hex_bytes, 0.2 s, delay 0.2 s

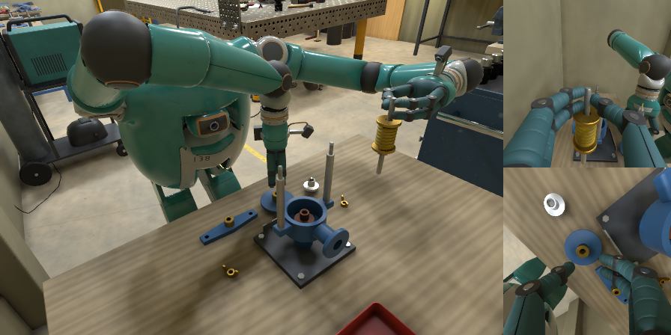R 31 435 602, 0 100 1, -1 1 -100, 36, tips 0 -27 146, 12 26 147, -12 26 147. L 245 239 524, -83 1 -56, -56 -1 83, 5, tips 0 12 145, 12 -10 146, -12 -10 147. Base. Camera 536, -4 56 83, 100 6 0

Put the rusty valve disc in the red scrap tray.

87E9D0698800800800D7980081F7F38007E07F38007E37F3800800800800800800FFF800800800800800800800800800800800800
